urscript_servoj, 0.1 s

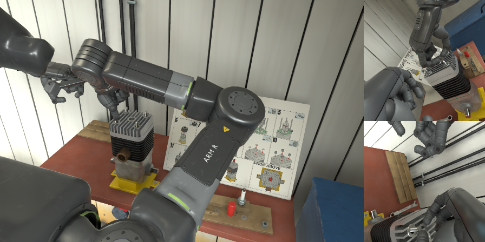R joints 110 17 -74 112 67 -97 49, 457 14 252, 18 -25 -95, 81 58 0, 4, tips 18 33 107, 18 58 107, 7 45 64, -10 42 57, -22 41 52. L joints 110 66 -84 108 131 -53 -36, 469 164 262, 11 -36 -93, -29 88 -38, 17, tips 17 -24 106, 17 -69 108, 6 -43 74, -10 -41 66, -22 -39 60. Torso joints 186. Base. Camera -108 -326 633, 82 23 -52, 30 -95 5
servoj([1.9261, 0.3047, -1.2885, 1.9534, 1.1680, -1.6951, 0.8523]) # right
rq_move(245) # right
set_thumb([0.018, 0.033, 0.107]) # right
set_index([0.018, 0.058, 0.107]) # right
set_middle([0.007, 0.045, 0.064]) # right
set_ring([-0.010, 0.042, 0.057]) # right
set_little([-0.022, 0.041, 0.052]) # right
servoj([1.9178, 1.1565, -1.4603, 1.8881, 2.2789, -0.9184, -0.6210]) # left
rq_move(210) # left
set_thumb([0.017, -0.024, 0.106]) # left
set_index([0.017, -0.069, 0.108]) # left
set_middle([0.006, -0.043, 0.074]) # left
set_ring([-0.010, -0.041, 0.066]) # left
set_little([-0.022, -0.039, 0.060]) # left
set_torso([0.186])
set_base([0.000, 0.000, 0.0000])

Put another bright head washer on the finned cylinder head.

servoj([1.9245, 0.3046, -1.2891, 1.9578, 1.1670, -1.6961, 0.8559]) # right
rq_move(254) # right
set_thumb([0.019, 0.036, 0.105]) # right
set_index([0.019, 0.054, 0.105]) # right
set_ring([-0.011, 0.043, 0.057]) # right
set_little([-0.021, 0.040, 0.053]) # right
rq_move(208) # left
set_little([-0.021, -0.039, 0.060]) # left
set_base([0.000, 0.000, -0.0002])
